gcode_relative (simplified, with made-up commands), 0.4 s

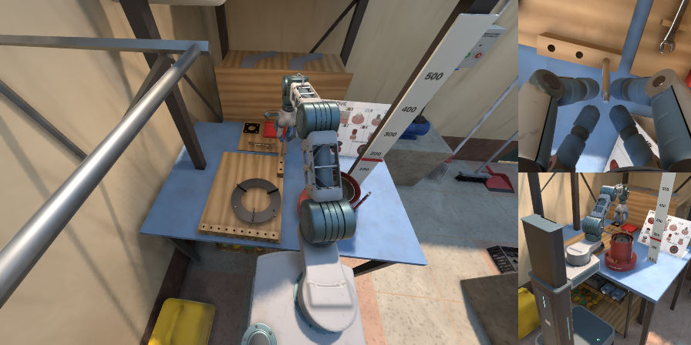R 711 128 189, -1 0 -100, 85 -52 -1, 23, tips 0 -21 158, 21 0 157, 0 21 157, -21 0 157. Base. Head 7 53. Camera 14 172 794, 60 7 -79, 12 -99 0

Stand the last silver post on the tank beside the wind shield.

G91 G1 X0.2 Y0.3 Z-12.4 A-0.2 B0.1 C-0.1 S23.0
